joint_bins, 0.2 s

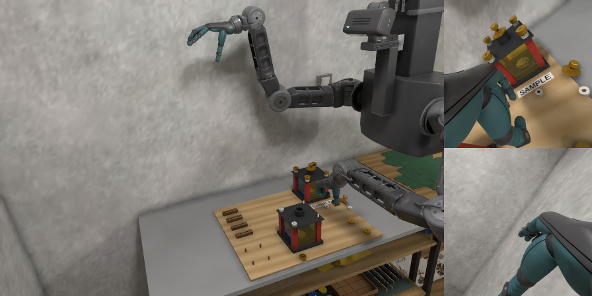R joints 88 13 -9 81 10 -94 8, 666 -286 709, 59 -6 -81, 80 -7 59, 96, tips 15 -12 123, 21 106 124, 4 106 125, -13 107 122. L joints 55 38 -89 127 54 -54 2, 289 -35 85, 0 0 -100, -5 100 0, 19, tips 17 -23 106, 17 -71 108, 6 -43 74, -10 -40 66. Torso joints 358. Base. Camera 970 881 830, -25 -88 -39, -94 31 -10

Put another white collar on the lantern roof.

129 128 128 127 128 128 128 255 128 128 128 128 128 128 128 128 128 128 128 128 119 120 126 131 92 118 171 48 128 128 128 128 128 128 128 128 128 128 128 128 127 128 128 128
